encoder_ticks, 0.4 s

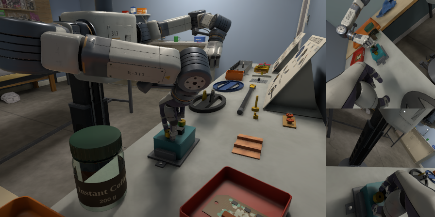R joints 91 53 -100 90 128 -88 -104, 470 -245 79, 0 2 -100, -73 68 1, 21, tips 15 22 125, 15 72 125, 6 43 74, -10 40 66, -21 39 60. L joints 110 52 -108 111 -55 54 138, 459 118 173, 0 0 -100, 0 100 0, 21, tips 15 -22 124, 15 -72 125, 7 -43 74, -10 -41 66, -21 -39 60. Torso joints 733. Camera 708 -724 354, -44 82 -35, 88 47 -1
3083,2646,906,3068,3502,1050,864,21,15,22,125,15,72,125,6,43,74,-10,40,66,-21,39,60,3304,2635,817,3315,1419,2659,3619,21,15,-22,124,15,-72,125,7,-43,74,-10,-41,66,-21,-39,60,733

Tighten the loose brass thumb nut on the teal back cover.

3119,2506,851,3046,3375,829,436,21,15,22,125,15,72,125,6,44,74,-10,40,66,-21,39,59,3304,2635,817,3317,1418,2658,3620,21,16,-21,124,15,-72,125,7,-43,74,-10,-41,65,-21,-39,60,734
